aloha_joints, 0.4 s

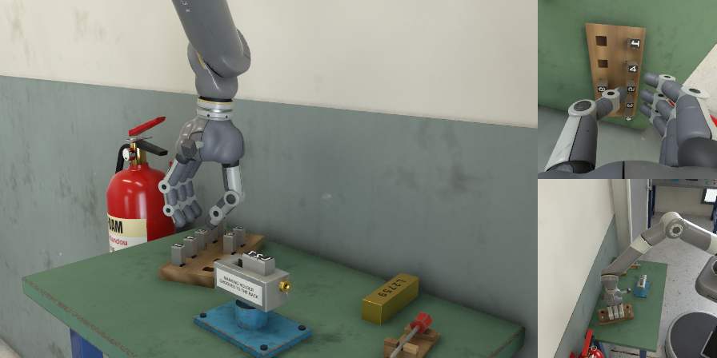R joints -34 51 17 82 -24 57 -102, 487 474 85, -9 8 -99, -73 67 12, 22, tips 0 -13 176, 30 34 178, 0 33 178, -30 34 178. Torso joints 862. Camera 244 -449 377, 35 91 -23, 93 -37 0
[-0.587, 0.883, 0.304, 1.437, -0.419, 1.002, -1.784, 0.14, 0.000, -0.013, 0.176, 0.030, 0.034, 0.178, 0.000, 0.033, 0.178, -0.030, 0.034, 0.178, 0.862]

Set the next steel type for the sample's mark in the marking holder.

[-0.589, 0.917, 0.300, 1.432, -0.418, 0.968, -1.772, 0.14, 0.000, -0.013, 0.176, 0.030, 0.035, 0.178, 0.000, 0.033, 0.178, -0.030, 0.035, 0.178, 0.863]
